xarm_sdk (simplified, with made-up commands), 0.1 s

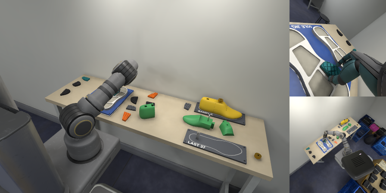R 531 165 43, -1 2 -100, -6 100 2, 21, tips 13 16 105, 13 60 105, 5 38 53. Base. Camera -260 -422 662, 75 35 -57, 43 -90 1
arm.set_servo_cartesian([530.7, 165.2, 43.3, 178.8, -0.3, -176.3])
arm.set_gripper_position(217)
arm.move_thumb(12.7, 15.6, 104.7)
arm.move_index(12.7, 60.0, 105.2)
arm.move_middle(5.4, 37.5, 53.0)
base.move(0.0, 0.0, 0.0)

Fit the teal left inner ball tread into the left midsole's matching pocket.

arm.set_servo_cartesian([531.0, 164.4, 38.4, 178.8, -0.3, -176.3])
arm.set_gripper_position(55)
arm.move_thumb(13.6, 26.5, 103.2)
arm.move_index(14.0, 50.1, 102.9)
arm.move_middle(5.4, 37.6, 53.0)
base.move(0.0, -0.2, 0.0)
